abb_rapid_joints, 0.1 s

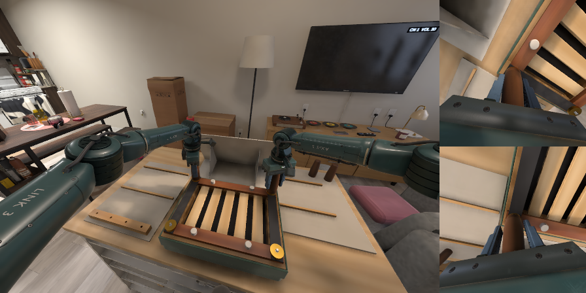R joints 93 35 -105 76 -84 78 -153, 549 -214 148, -1 -1 -100, -23 97 0, 45. L joints 91 8 -107 41 -77 79 -51, 624 115 149, 1 0 -100, -99 -12 -1, 35. Torso joints 413. Base. Camera 119 1 585, 86 1 -52, 1 -100 0
T_ROB_R: MoveAbsJ [93.0,34.7,-104.8,76.4,-84.5,78.4,-152.7], vmax, fine, tool0;
T_ROB_R: g_MoveTo 45.5;
T_ROB_L: MoveAbsJ [90.7,7.8,-107.0,40.6,-76.8,79.2,-51.5], vmax, fine, tool0;
T_ROB_L: g_MoveTo 34.8;
Set_torso [413.4];
Set_base [0.0,0.0,0.0];

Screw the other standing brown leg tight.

T_ROB_R: MoveAbsJ [93.7,34.6,-105.5,76.4,-83.7,78.3,-147.5], vmax, fine, tool0;
T_ROB_R: g_MoveTo 31.2;
T_ROB_L: MoveAbsJ [90.8,7.8,-107.0,40.5,-76.8,79.4,-51.7], vmax, fine, tool0;
T_ROB_L: g_MoveTo 0.0;
Set_torso [410.2];
Set_base [0.1,0.2,0.0];
